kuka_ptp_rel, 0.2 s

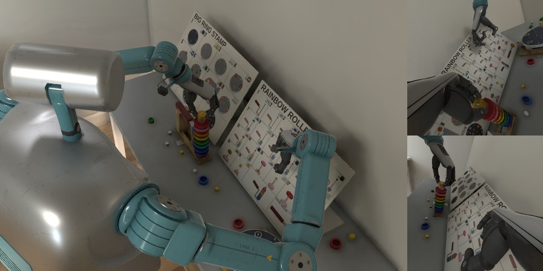R joints 52 47 -29 97 80 -79 2, 519 -230 1002, -17 26 -95, 82 57 0, 32, tips 16 14 109, 15 80 109, 7 44 74. L joints 75 29 -62 101 64 -73 14, 521 46 1004, 0 0 -100, -64 77 0, 20, tips 15 -29 124, 24 -64 125, 6 -64 125. Torso joints 310. Base. Camera -254 -628 1975, 53 45 -72, 66 -75 1

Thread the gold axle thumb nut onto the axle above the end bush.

L: PTP_REL {A1 -0.48, A2 0.04, A3 -0.17, A4 -0.03, A5 -0.39, A6 0.41, A7 -0.10}
L: GRIP(5.6)
L: SET_thumb({thumb_x -1.4, thumb_y -0.1, thumb_z -0.1})
